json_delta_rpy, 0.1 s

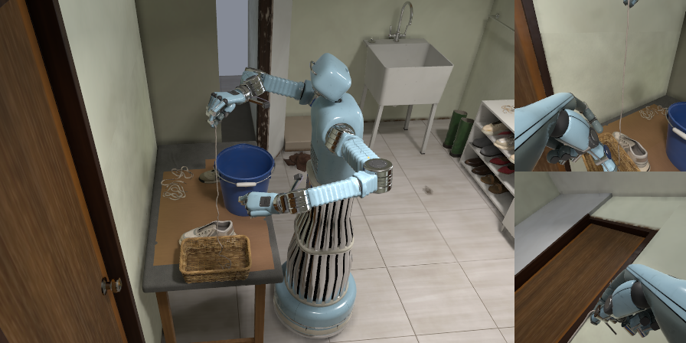R 533 248 687, 47 39 -79, 52 60 61, 0, tips 18 84 125, 19 94 127, 6 70 79, -10 65 58, -22 62 51. L 393 417 451, -24 -54 -81, -95 31 7, 30, tips 17 -51 128, 16 -127 127, 7 -69 82, -9 -63 71, -21 -61 63. Camera 526 1556 1477, -9 -79 -61, -99 10 1

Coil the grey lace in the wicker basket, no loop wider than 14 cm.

{"right": {"position": {"x": 2.8, "y": 9.2, "z": -8.3}, "rotation": {"roll": -0.7, "pitch": 0.5, "yaw": -0.2}}}
